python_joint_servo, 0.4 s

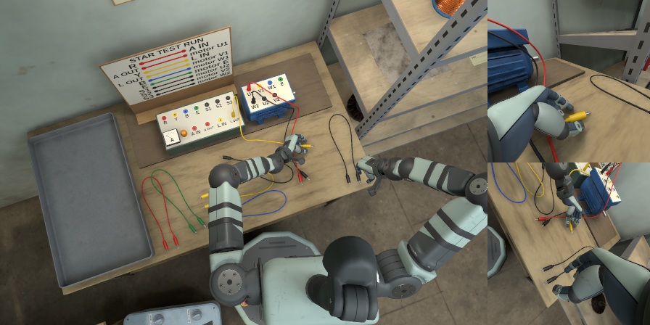R joints 142 35 5 128 16 1 -54, 383 -257 971, -29 -16 -94, 81 49 -33, 17, tips 13 19 104, 12 60 105, 6 36 62, -8 34 55. L joints 81 4 37 74 -15 23 -9, 544 -87 837, -2 -71 -70, -100 3 0, 14, tips 13 -21 104, 13 -59 105, 6 -35 60, -8 -34 53. Torso joints 815. Base. Camera 141 171 2268, 24 -1 -97, -6 -100 0
right.servo_j([2.487, 0.609, 0.091, 2.243, 0.277, 0.014, -0.938])
right.gripper.move(0.017)
right.move_thumb(0.013, 0.019, 0.104)
right.move_index(0.012, 0.060, 0.105)
right.move_middle(0.006, 0.036, 0.062)
right.move_ring(-0.008, 0.034, 0.055)
left.servo_j([1.411, 0.077, 0.641, 1.284, -0.257, 0.398, -0.149])
left.gripper.move(0.014)
left.move_thumb(0.013, -0.021, 0.104)
left.move_index(0.013, -0.059, 0.105)
left.move_middle(0.006, -0.035, 0.060)
left.move_ring(-0.008, -0.034, 0.053)
torso.move(0.815)
base.move(0.000, 0.000, 0.000)

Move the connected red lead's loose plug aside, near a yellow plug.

right.servo_j([2.489, 0.609, 0.090, 2.243, 0.277, 0.012, -0.938])
right.move_index(0.012, 0.061, 0.105)
right.move_middle(0.006, 0.036, 0.063)
right.move_ring(-0.008, 0.035, 0.055)
left.servo_j([1.472, 0.147, 0.654, 1.382, -0.252, 0.400, -0.176])
left.gripper.move(0.017)
left.move_thumb(0.013, -0.019, 0.104)
left.move_index(0.013, -0.060, 0.105)
left.move_middle(0.006, -0.036, 0.062)
left.move_ring(-0.008, -0.034, 0.055)
